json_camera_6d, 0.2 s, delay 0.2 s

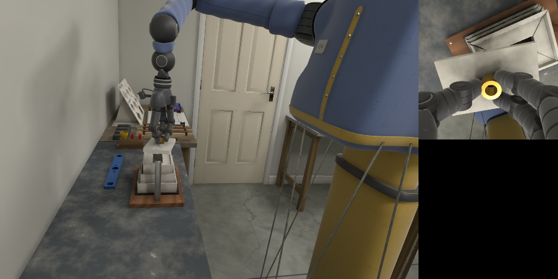R -175 -10 961, -9 94 32, 28 -28 92, 12, tips 0 -18 175, 15 17 177, -15 17 177. Camera 551, 9 -94 -33
{"arm": {"position": [-0.175, -0.010, 0.961], "rotation": [-0.956, -0.173, 0.236, 0.277, -0.279, 0.919], "gripper": 0.012, "thumb": [0.000, -0.018, 0.175], "index": [0.015, 0.017, 0.177], "middle": [-0.015, 0.017, 0.177]}}

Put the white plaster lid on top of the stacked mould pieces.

{"arm": {"position": [-0.197, 0.010, 1.028], "rotation": [-0.995, -0.089, -0.035, -0.005, -0.317, 0.948], "gripper": 0.000, "thumb": [0.000, -0.001, 0.168], "index": [0.015, 0.002, 0.171], "middle": [-0.015, 0.005, 0.172]}}
